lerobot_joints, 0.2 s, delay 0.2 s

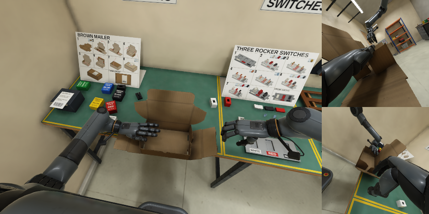R joints 25 88 -47 118 128 -41 -71, 431 -226 962, 2 21 -98, 17 96 21, 45, tips 17 16 124, 26 77 125, 6 78 125, -15 78 121. L joints 4 26 -7 78 103 -83 -92, 433 153 824, -4 -63 -78, -12 77 -62, 26, tips 57 -103 74, 33 -143 96, 6 -150 106, -22 -145 96. Torso joints 766. Base. Head 10 52. Camera 123 13 1514, 61 11 -79, 17 -98 0
{"right_j1.pos": 25.0, "right_j2.pos": 87.5, "right_j3.pos": -47.0, "right_j4.pos": 118.2, "right_j5.pos": 127.9, "right_j6.pos": -41.4, "right_j7.pos": -71.4, "right_grip.pos": 46, "right_thumb_x.pos": 16.9, "right_thumb_y.pos": 16.4, "right_thumb_z.pos": 123.6, "right_index_x.pos": 26.3, "right_index_y.pos": 76.8, "right_index_z.pos": 124.5, "right_middle_x.pos": 5.6, "right_middle_y.pos": 78.1, "right_middle_z.pos": 124.5, "right_ring_x.pos": -15.4, "right_ring_y.pos": 78.3, "right_ring_z.pos": 121.1, "left_j1.pos": 4.4, "left_j2.pos": 25.8, "left_j3.pos": -7.5, "left_j4.pos": 78.1, "left_j5.pos": 103.4, "left_j6.pos": -82.5, "left_j7.pos": -91.8, "left_grip.pos": 27, "left_thumb_x.pos": 56.6, "left_thumb_y.pos": -103.5, "left_thumb_z.pos": 73.7, "left_index_x.pos": 33.4, "left_index_y.pos": -143.1, "left_index_z.pos": 96.5, "left_middle_x.pos": 5.6, "left_middle_y.pos": -149.5, "left_middle_z.pos": 105.8, "left_ring_x.pos": -22.0, "left_ring_y.pos": -144.9, "left_ring_z.pos": 96.2, "t1.pos": 766.5, "forward.pos": 0.0, "left.pos": 0.0, "turn_left.pos": 0.0, "pan.pos": 10.0, "tilt.pos": 51.9}

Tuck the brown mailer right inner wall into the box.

{"right_j1.pos": 23.1, "right_j2.pos": 74.8, "right_j3.pos": -45.9, "right_j4.pos": 103.1, "right_j5.pos": 131.3, "right_j6.pos": -53.9, "right_j7.pos": -88.3, "right_grip.pos": 48, "right_thumb_x.pos": 16.9, "right_thumb_y.pos": 15.1, "right_thumb_z.pos": 123.5, "right_index_x.pos": 26.2, "right_index_y.pos": 77.7, "right_index_z.pos": 124.5, "right_middle_x.pos": 5.6, "right_middle_y.pos": 78.8, "right_middle_z.pos": 124.5, "right_ring_x.pos": -15.7, "right_ring_y.pos": 78.1, "right_ring_z.pos": 121.1, "left_j1.pos": 4.2, "left_j2.pos": 25.7, "left_j3.pos": -7.6, "left_j4.pos": 77.9, "left_j5.pos": 103.2, "left_j6.pos": -82.5, "left_j7.pos": -92.2, "left_grip.pos": 30, "left_thumb_x.pos": 61.7, "left_thumb_y.pos": -101.2, "left_thumb_z.pos": 73.6, "left_index_x.pos": 33.2, "left_index_y.pos": -143.2, "left_index_z.pos": 96.6, "left_middle_x.pos": 5.6, "left_middle_y.pos": -152.6, "left_middle_z.pos": 101.8, "left_ring_x.pos": -22.0, "left_ring_y.pos": -143.9, "left_ring_z.pos": 96.7, "t1.pos": 766.3, "forward.pos": 0.0, "left.pos": 0.0, "turn_left.pos": 0.0, "pan.pos": 10.0, "tilt.pos": 51.9}
